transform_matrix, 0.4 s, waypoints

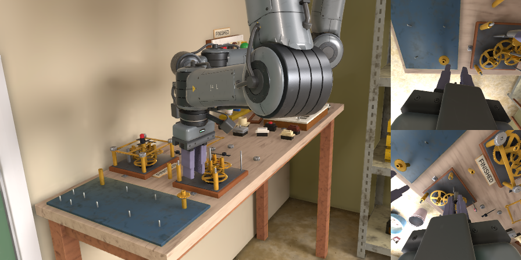R 333 26 109, 0 0 -100, 89 -45 0, 10. L 247 140 88, 9 -2 -100, -15 -99 1, 27. Base. Camera -260 836 455, 55 -78 -30, -82 -56 -6
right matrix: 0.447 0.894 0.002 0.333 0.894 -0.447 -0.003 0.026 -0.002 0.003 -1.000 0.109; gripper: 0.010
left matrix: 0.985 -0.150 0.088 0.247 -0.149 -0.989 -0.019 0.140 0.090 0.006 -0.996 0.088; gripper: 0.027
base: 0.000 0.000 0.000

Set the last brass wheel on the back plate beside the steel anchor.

right matrix: 0.319 0.948 0.002 0.327 0.948 -0.319 -0.003 0.031 -0.002 0.003 -1.000 0.107; gripper: 0.000
left matrix: 0.978 -0.211 -0.003 0.256 -0.211 -0.978 0.001 0.173 -0.003 0.000 -1.000 0.070
